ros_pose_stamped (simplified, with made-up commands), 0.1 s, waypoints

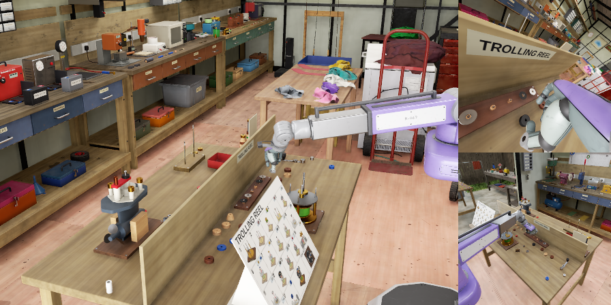R 729 174 109, 1 2 -100, 51 -86 -1, 19, tips 17 21 105, 17 75 105, 6 36 87, -8 31 78, -18 32 70. Base. Camera 218 1976 907, 33 -87 -36, -93 -36 0
pose: {position: {x: 0.7290, y: 0.1744, z: 0.1093}, orientation: {x: -0.964, y: -0.267, z: -0.007, w: 0.007}}
gripper: {position: 0.0192}
thumb: {thumb_x: 0.0171, thumb_y: 0.0210, thumb_z: 0.1049}
index: {index_x: 0.0170, index_y: 0.0746, index_z: 0.1054}
middle: {middle_x: 0.0063, middle_y: 0.0359, middle_z: 0.0866}
ring: {ring_x: -0.0085, ring_y: 0.0314, ring_z: 0.0784}
little: {little_x: -0.0184, little_y: 0.0319, little_z: 0.0704}
base: {forward: 0.0000, left: 0.0000, turn_left: 0.000}

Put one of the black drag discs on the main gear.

pose: {position: {x: 0.7791, y: 0.1132, z: 0.0693}, orientation: {x: -0.965, y: -0.263, z: -0.002, w: 0.001}}
gripper: {position: 0.0191}
thumb: {thumb_x: 0.0172, thumb_y: 0.0207, thumb_z: 0.1048}
index: {index_x: 0.0169, index_y: 0.0747, index_z: 0.1054}
middle: {middle_x: 0.0063, middle_y: 0.0359, middle_z: 0.0867}
little: {little_x: -0.0180, little_y: 0.0320, little_z: 0.0700}
base: {forward: -0.0004, left: -0.0004, turn_left: 0.000}
